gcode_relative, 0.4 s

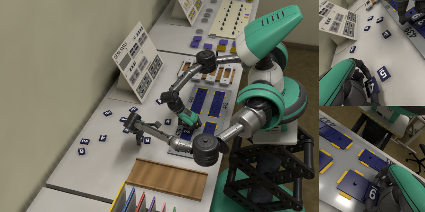R 377 97 798, 8 -14 -99, -100 -2 -8, 21, tips 17 22 107, 17 70 108, 6 45 63, -10 43 55, -22 42 51. L 565 266 822, 0 0 -100, -21 98 0, 20, tips 17 -22 107, 18 -70 108, 6 -45 63, -10 -43 56, -22 -42 51. Base. Camera 118 1476 2023, 22 -76 -62, -96 -28 0

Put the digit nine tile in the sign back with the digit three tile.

T1 G91 G1 X-2.1 Y1.4 Z-3.9 A5.8 B3.7 C0.4 S5.4
T2 G91 G1 X0.0 Y0.0 Z0.0 A0.0 B0.0 C0.0 S5.5
